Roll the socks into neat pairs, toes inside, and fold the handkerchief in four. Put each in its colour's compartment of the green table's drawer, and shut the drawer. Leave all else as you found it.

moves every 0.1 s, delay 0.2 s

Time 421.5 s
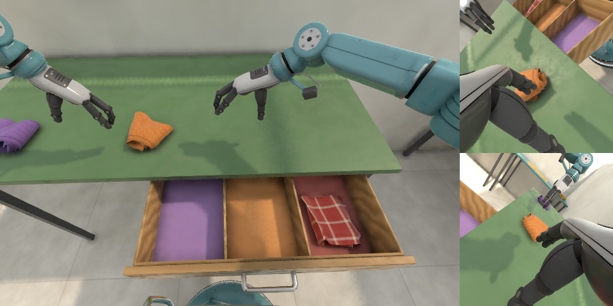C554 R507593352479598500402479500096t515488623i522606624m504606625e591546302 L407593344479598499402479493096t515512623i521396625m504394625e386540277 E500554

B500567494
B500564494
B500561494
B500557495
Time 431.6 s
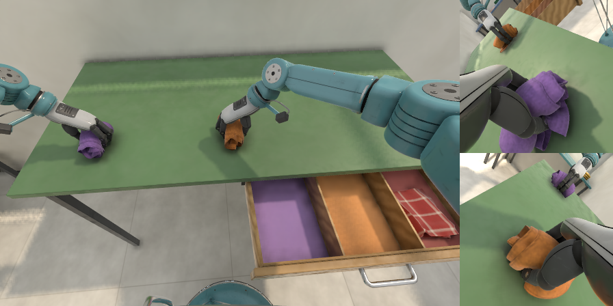C554 R504617353500600500400500499021t515530624i521564625m504567625e574551304 L403617345500600501400500492021t515472624i521436625m504434625e386553279 E500554

R500470500t500501500 L500471500
R500465500 L500465499499500500500e493483497
R500467500 L500466500i501500500e495483498
R500473500t500501500 L500473500
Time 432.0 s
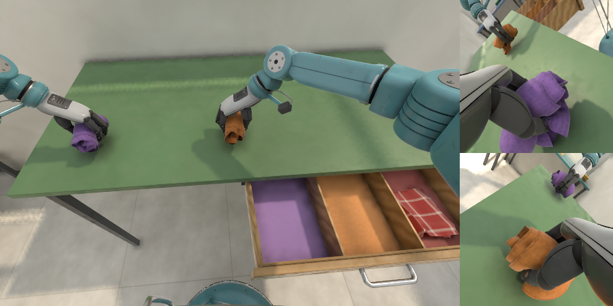C554 R504608353500600500400500499022t515529624i521564625m504566625e575548305 L403608345500600501400500492023t515473624i520436625m504435625e384550278 E500554

R500483500 L500484500t500500501
hold
Rt500501500
hold
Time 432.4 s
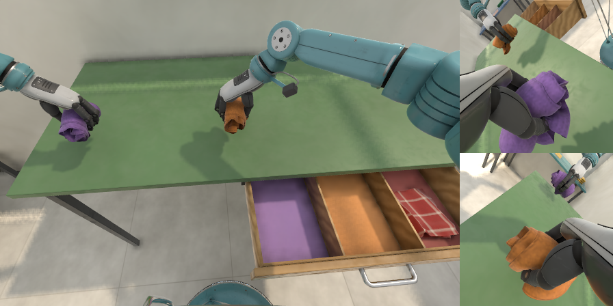C554 R504598353500600500400500499022t515528624i521564625m504566625e577542305 L403598345500600500400500492024t515474624i521435625m504435625e382545277 E500554

hold
Li500501500m500501500
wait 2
Lt500498499
R501500500 L502500500
R508500496e510495498 L513499496
R517500491500500499500 L526499492t500499500
R525499487 L538500487500500501500
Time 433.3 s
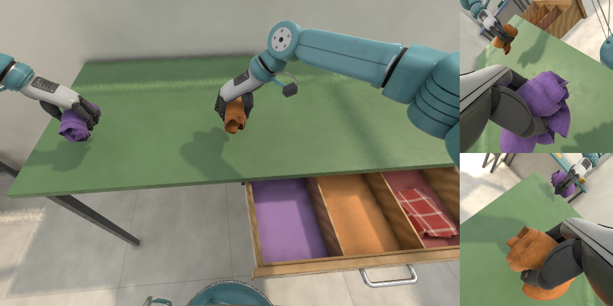C554 R504598352500600500400500499022t515528625i521564625m504566625e577542305 L403598345500600500400500492023t515473624i521435625m504435625e383545277 E500554

R530500484500499500500 L547500485
R532500483500499500500 L551500484e496498494
R533500483500499499500 L552499484500500500500e499497499
R533500483 L552500483e502499503
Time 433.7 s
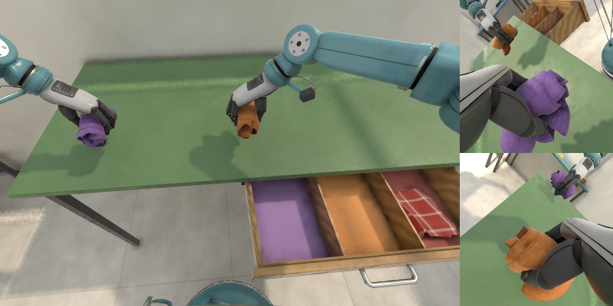C554 R514598348501600500400501499022t515528625i521564625m504566625e588540302 L418598340499600500400499492023t515474624i521435625m504435625e380545273 E500554

R533500483499499499500 L552501483500500500500e504501506
R533499482 L553500484e507502509
R533500482499499499500 L552499484500500500500e510501513
R533500483 L552499484e513501516
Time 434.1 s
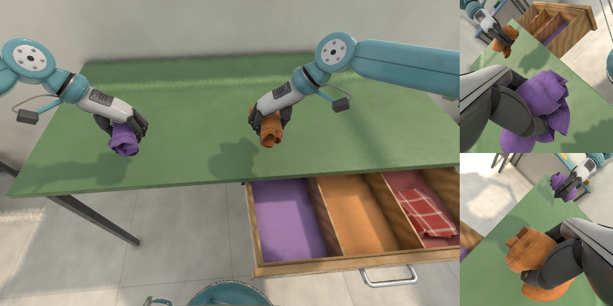C554 R528598340502600501400502498022t515528625i521564625m504566625e602539296 L440598334498600500400498492023t515473624i521435625m504435625e380545274 E500554

R532500483500498500500 L552500484e516501518
R532500483 L552500483500500500500e519501520
R533500483500499499500 L552500483e523500522
R533501483 L552500484500499500500
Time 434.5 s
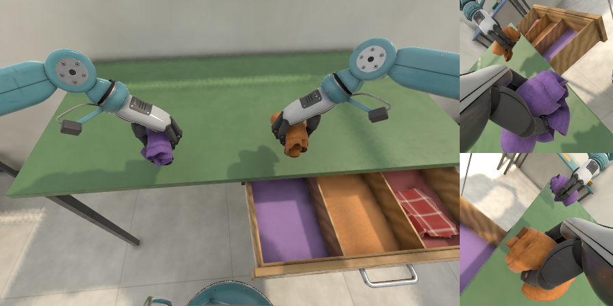C554 R542598333502600500400502496022t515528625i521564625m504566625e613538287 L462598327498600500400498492023t515473624i521435625m504435625e386545281 E500554

R533501483499499499500 L552501484
R533503482 L552503483500500501500
R532504483500499499500 L552504484
R532505483500499499500 L552504484
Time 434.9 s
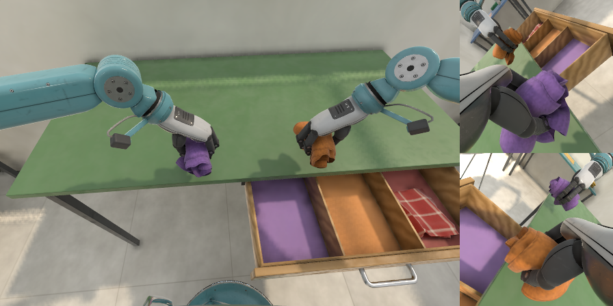C554 R556599326503600500400503495022t515528625i521564625m504566625e623538276 L484598320497600500400497491023t515473624i521435625m504435625e397546291 E500554

R533505483 L552505484e542502519
R533506483500499499500 L551506484e545502517
R533506483e511497475 L551506484500500500500e547504513
R532506482499499499500 L551506483e549505510
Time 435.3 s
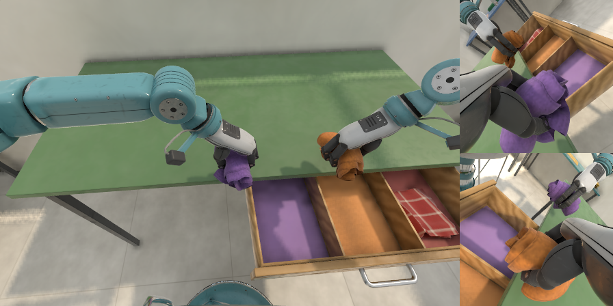C554 R570600319504600500400504494022t515528625i521564625m504566625e630539265 L506600313496600500400496492023t515473624i521435625m504435625e414547300 E500554

R532506482 L551506483500499500500
R530509483500499499500 L549509483500499501500
R528513483500499498500 L544513483500500501500
R521523482500499497500 L533523483500500502500
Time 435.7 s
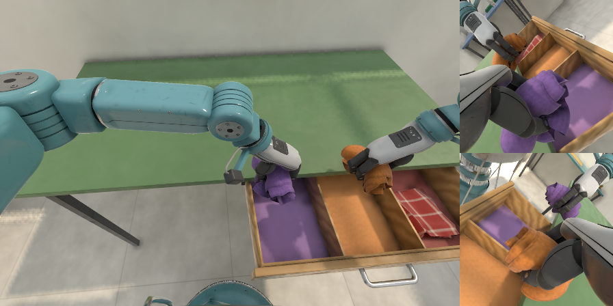C554 R583603311505600500400505492022t515528625i521564625m504566625e634538254 L528603306495600499401495491023t515473624i521435625m504435625e434549305 E500554

R513533483500499496500 L521533484500500503500e527527490
R506543487500500496500 L511543487500500503500e517544484
R502549491500500496500 L504550491500500503500e510551479
R500551495500500496500 L501551496500500503500e507547477
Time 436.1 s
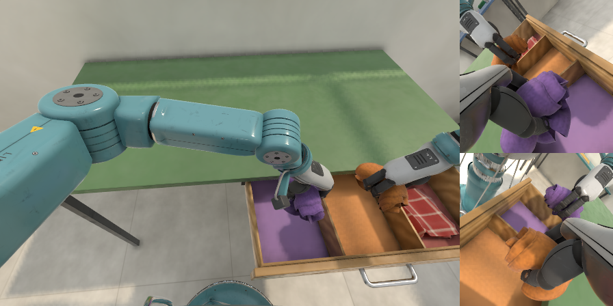C554 R593612304508600501401508491022t515528625i521564625m504566625e636539247 L543612299492600499401491491023t515473624i521435625m504435625e451555303 E500554

R499549498 L500548499500500503500e506538478
R499542500501500499500 L500542500
R499534500501500499500 L500535500
R500525500 L500525500e503515489
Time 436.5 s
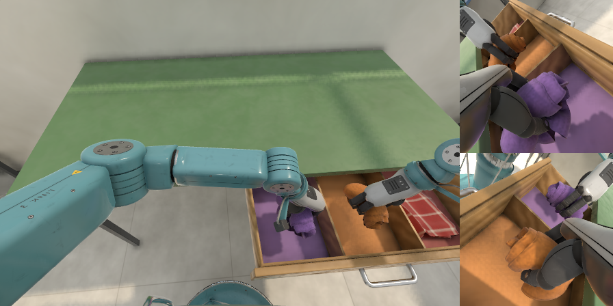C554 R594633301513599500401513491022t515528625i521564625m504565625e634544252 L544633297487599498401487491023t515473624i521435625m504435625e455575294 E500554

R500518500 L500518500e502515488
R500510500 L500510500e501510491
Le500504496
L499501500
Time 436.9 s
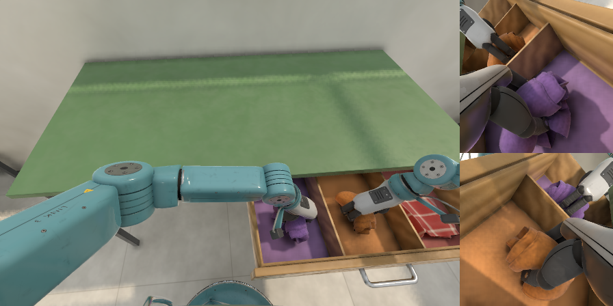C554 R594645301514599501401514491022t515528625i521564625m504565625e632549257 L544645297486599498401486491023t515473624i521435625m504435625e456582289 E500554

hold
hold
hold
hold
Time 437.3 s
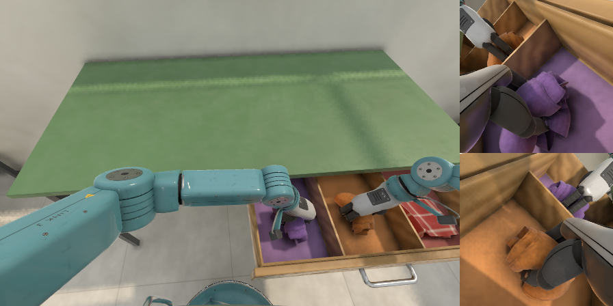C554 R593646301514599501401514491022t515528625i521564625m504565625e632549257 L544646297486599499401486491023t515473624i521435625m504435625e456583288 E500554

R500499501
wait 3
Rt500501500
Rt500495501i500506501m500505501 Lt500505501i500495501m500494501
Rt500482501i500519502m500518502 Lt500517501i500482501m500481501
Rt500474500i500527500m500522501 Lt500525500i500473500m500478501
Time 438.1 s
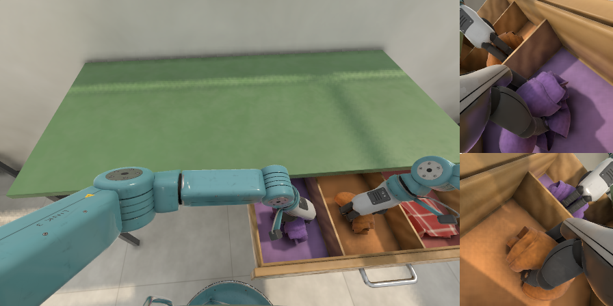C554 R593646302514599501401514491022t515528625i521564625m504566625e632549257 L544646297486599499401486491023t515474624i521435625m504435625e456583288 E500554

Rt500477499i500523499m500520500 Lt500522499i500477499m500478499
Rm500514498 Lm500486499
hold
hold
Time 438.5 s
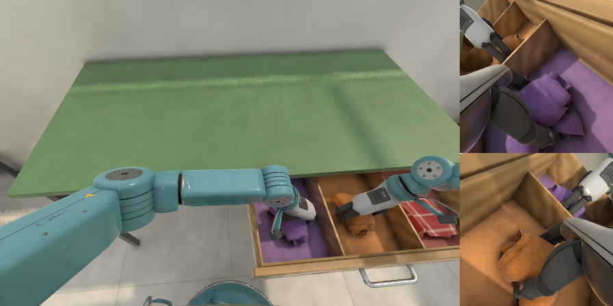C554 R593646302514599501401514491072t515503625i521591626m504589627e632549257 L544646297486599499401486491073t515497625i522409626m504411626e456583288 E500554

R501499500 L500499500
R501493500 L500493500
R500486500 L500486500
R500479500 L500479500
